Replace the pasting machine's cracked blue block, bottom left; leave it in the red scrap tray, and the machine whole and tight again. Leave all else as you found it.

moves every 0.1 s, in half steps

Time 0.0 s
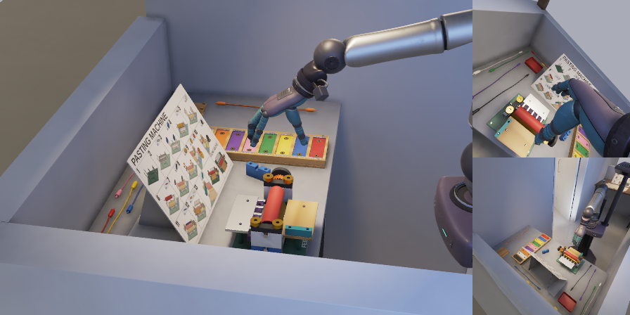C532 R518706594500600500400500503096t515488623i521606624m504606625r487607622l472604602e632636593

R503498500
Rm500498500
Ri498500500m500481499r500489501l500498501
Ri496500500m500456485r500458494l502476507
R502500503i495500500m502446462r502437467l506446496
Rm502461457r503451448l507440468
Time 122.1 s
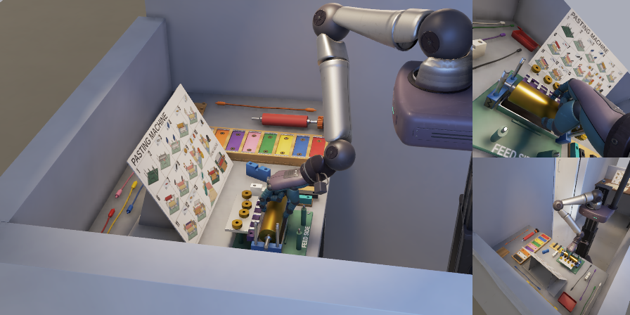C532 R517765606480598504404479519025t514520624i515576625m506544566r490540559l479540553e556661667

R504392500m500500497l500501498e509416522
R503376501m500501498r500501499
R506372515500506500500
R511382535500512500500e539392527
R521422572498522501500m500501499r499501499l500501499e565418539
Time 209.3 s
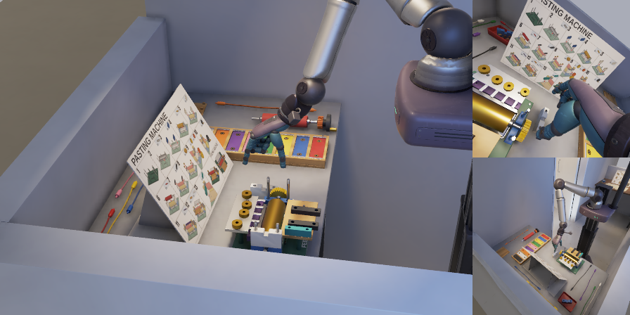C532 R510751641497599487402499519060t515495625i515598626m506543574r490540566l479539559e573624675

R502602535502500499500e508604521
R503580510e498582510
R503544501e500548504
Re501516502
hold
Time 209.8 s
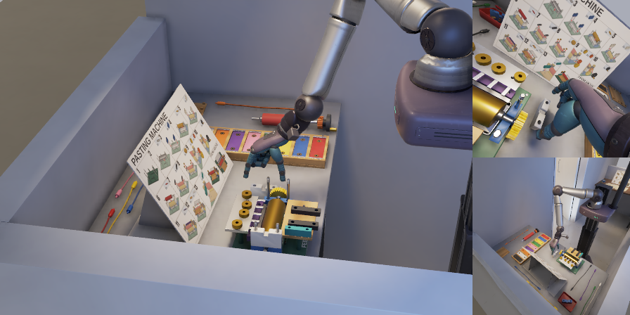C532 R511765645498599488402500519060t515495625i515598626m506543574r490540566l479539559e574638678

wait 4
R501498497
hold
R501498497
hold
hold
R501522497
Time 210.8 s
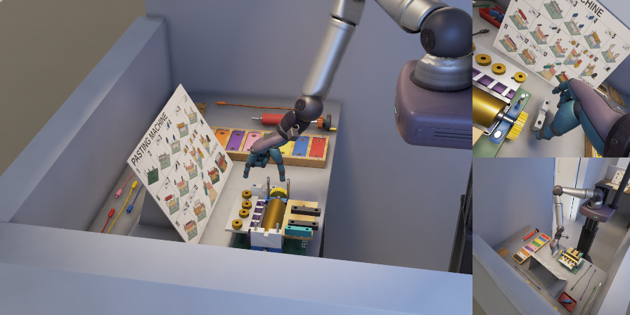C532 R511765645497599488402500519060t515495625i515598626m506543574r490540566l479539559e574638678

R502544499
R502556499
R500550500
R502532499
hold
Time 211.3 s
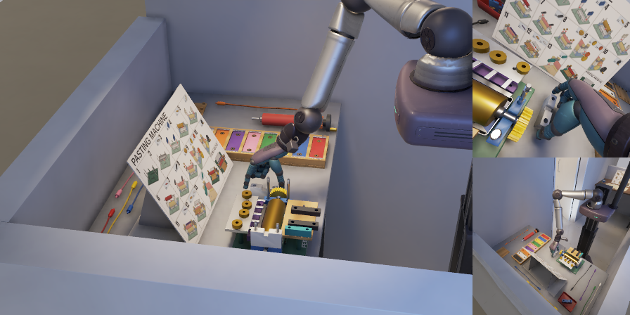C532 R510774645497599488402500519060t515495625i515598626m506543574r490540566l479539559e574648678

hold
hold
hold
Rt500511500i500489500
R502498499500502500500
Rt500501500i500501500
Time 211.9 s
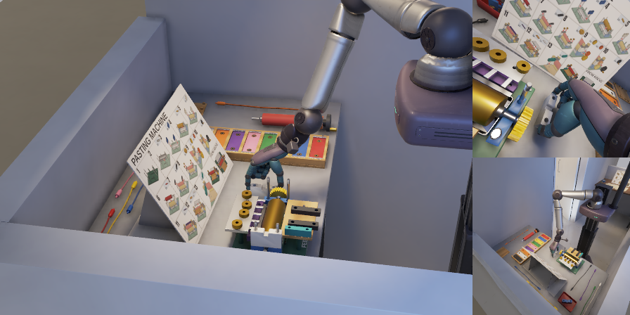C532 R511775645497599488402500520049t515502625i515590626m506543574r490540566l479539559e574648678

Rt500508501i500493501m500500498r500500499l500500499
Rt501522500i501478500m500500497r500500497l500500497
R501500497t502530497i502470497m500500497
Rm500500497r500500497l501500497
Rm500500497r500500497
R502484499i502473498m500500497r500500497l500501498
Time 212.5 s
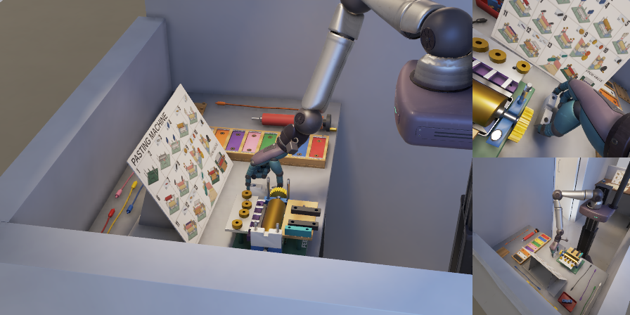C532 R510775645497599488402500520047t516504625i515589626m506544570r491540562l479540555e573648678

R504456498t500528498m500500497r500500497l500500498
R504426491
R511406481m500500497r500501497l500501498e500412496
R517396467500498500500e503402492
R525396456t502528498m500500497l500501498
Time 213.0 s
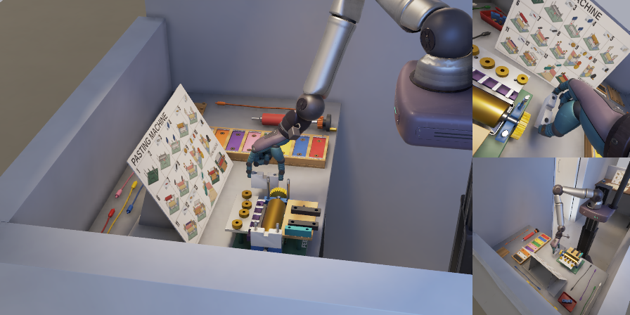C532 R512761642497599488402500520047t514504625i515589626m506544565r491541558l479541552e573634678

R527396448m500501498r499501499l500501499
R530400444
R530414444
R529438447r500502499
R525464456500498500500
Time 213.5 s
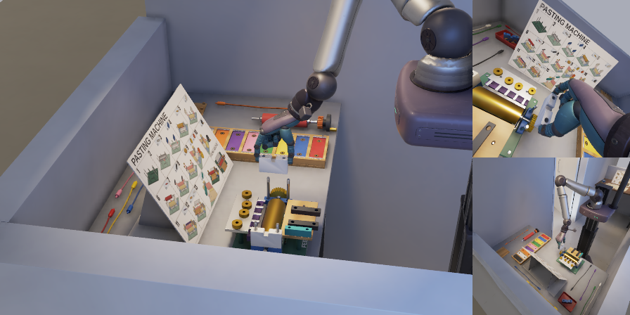C532 R517742631497599488402500520047t514504625i515589626m506544563r490542556l478542551e573615673

hold
R507494487
hold
hold
hold
R504506494500502500500
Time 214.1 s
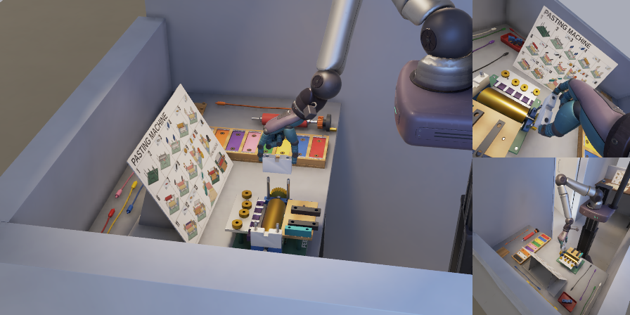C532 R519740628497599488402500519047t514504625i515589626m506544563r490543556l478542551e572614672

R505514488500504500500
R507520487t503528498
R504522491
R503522496
R502522499
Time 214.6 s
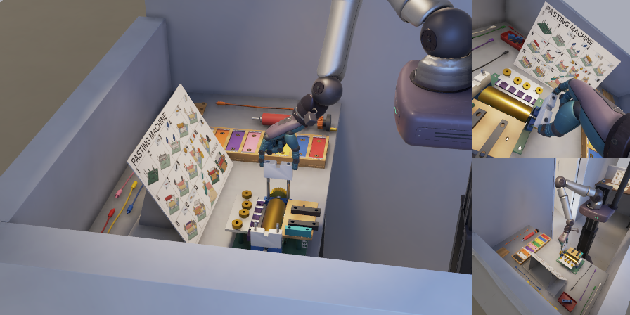C532 R520743626497599488402500520047t515504625i515589626m506544563r490543556l478542551e570618672

R502526499e495530507
R502530499e495534507
R503530501e497534508
R502516499500500500500e500522504
hold
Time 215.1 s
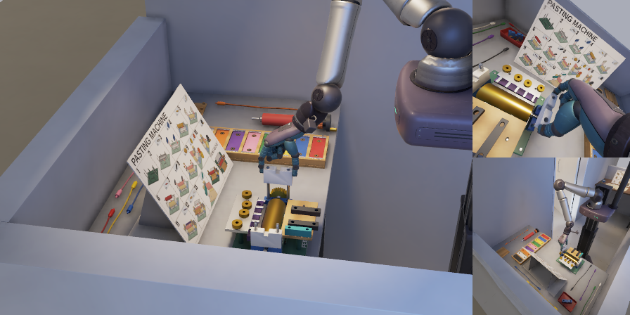C532 R519748627497599488402500520047t516504625i515589626m506545563r490543556l478542551e569623673

hold
hold
R503502501
R504502503
hold
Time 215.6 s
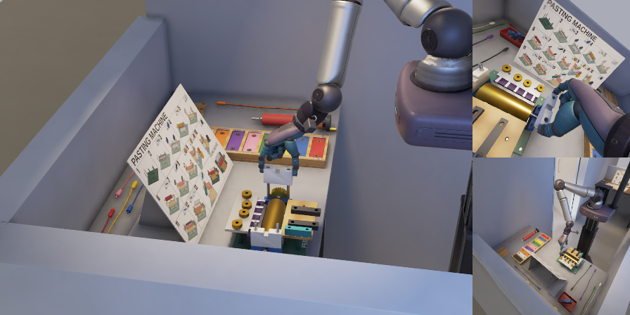C532 R520748627497599488402500520047t516504625i515589626m506545563r490543556l478542551e570624674

hold
R502502495
R502502490
hold
hold
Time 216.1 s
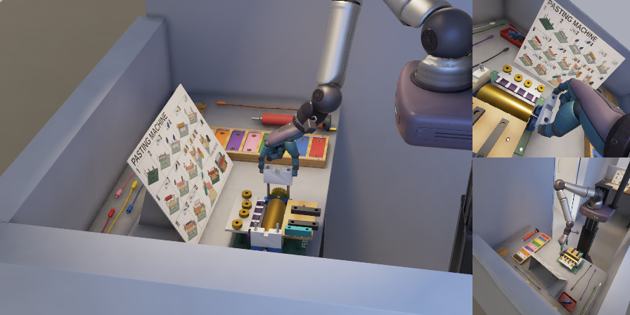C532 R519748626497599488402500521047t515504625i515589626m506544563r490543556l478542551e569624673

R504502498
R503502501
hold
hold
hold
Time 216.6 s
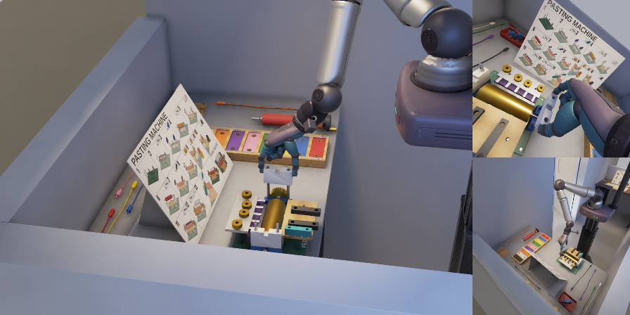C532 R519748627497599488402500521047t515504625i515589626m506544563r490543556l478542551e569624673

R502502499499494498500
R500502500499490498500
hold
hold
R504498498500508500500
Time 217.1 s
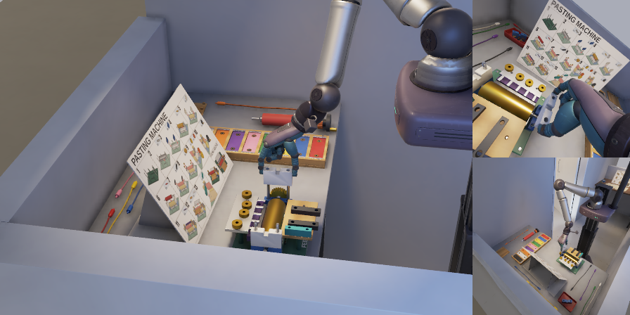C532 R519749627498599488401501517047t516504625i515589626m506545563r490543556l478542551e570623674

R508498498500518500500
R509498495
hold
R504498498502498499500
R502498499502494499500
